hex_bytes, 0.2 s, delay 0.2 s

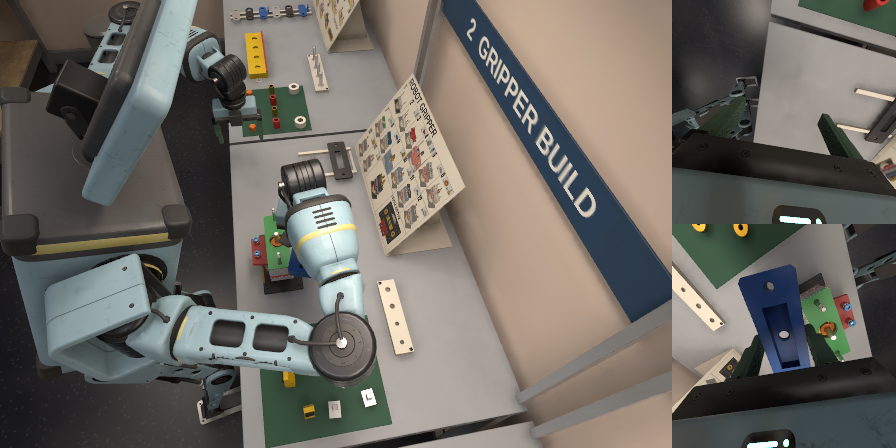R -43 785 498, -1 100 0, -99 -1 11, 56. L -246 842 888, 0 100 0, 98 0 17, 102. Base. Camera 971, 2 82 57, 100 -3 0

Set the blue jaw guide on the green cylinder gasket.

7139168487F07FB6DD955800800800800800800134800800800
